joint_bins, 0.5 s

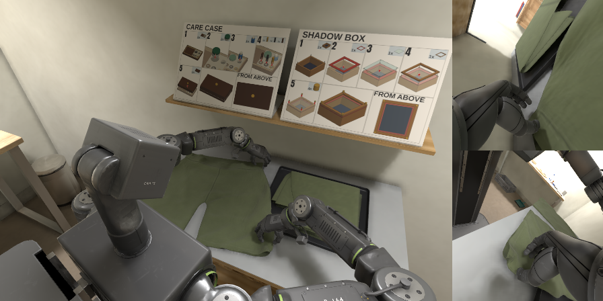R joints 92 52 -104 112 120 -57 -64, 407 -120 35, 0 0 -100, -35 94 0, 28, tips 13 23 103, 17 62 105, 3 66 105, -10 68 102, -23 69 92. L joints 86 19 -99 42 119 -43 -60, 722 113 34, 26 7 -96, -41 91 -5, 32, tips 13 -19 104, 18 -63 105, 3 -64 105, -11 -66 102, -23 -67 92. Torso joints 619. Base. Camera -54 -328 782, 62 50 -60, 61 -79 -3

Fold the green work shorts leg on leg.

123 126 121 124 126 136 122 126 128 128 128 128 128 128 128 128 128 128 127 128 128 128 128 119 122 133 115 129 129 118 116 127 139 130 128 123 129 128 126 128 128 128 128 128 128 128 128 128 128 128
